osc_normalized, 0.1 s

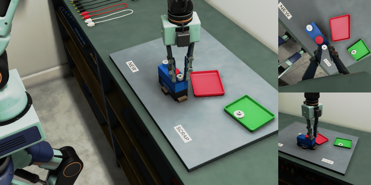R 512 -149 118, 0 0 -100, 92 -39 1, 26. Base. Camera 78 -808 761, 31 68 -67, 88 -47 -7

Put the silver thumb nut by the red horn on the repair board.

[-0.007, 0.007, -0.001, -0.001, -0.001, -0.284, 0.76, 0.000, 0.000, 0.000]
